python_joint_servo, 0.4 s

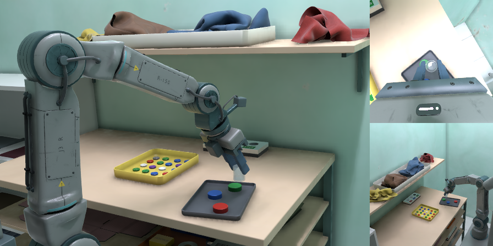R joints 10 -2 -12 118 -2 34 3, 489 -181 75, 45 -20 -87, -40 -91 0, 29. Torso joints 281. Base. Camera -459 -610 451, 83 51 -24, 51 -86 -6
arm.servo_j([0.174, -0.030, -0.213, 2.067, -0.040, 0.591, 0.053])
arm.gripper.move(0.029)
torso.move(0.281)
base.move(0.000, 0.000, 0.000)

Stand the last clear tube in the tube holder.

arm.servo_j([0.132, 0.156, -0.163, 1.802, 0.011, 0.670, 0.038])
arm.gripper.move(0.027)
